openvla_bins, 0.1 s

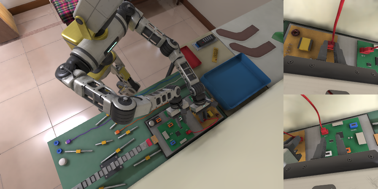R 225 158 751, 35 83 42, -86 47 -21, 27. L 372 145 811, 36 83 42, -85 47 -21, 18. Base. Camera 1631, 3 -36 -93

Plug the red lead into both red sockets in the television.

128 128 128 128 128 128 62 128 128 128 128 128 128 76 128 128 128
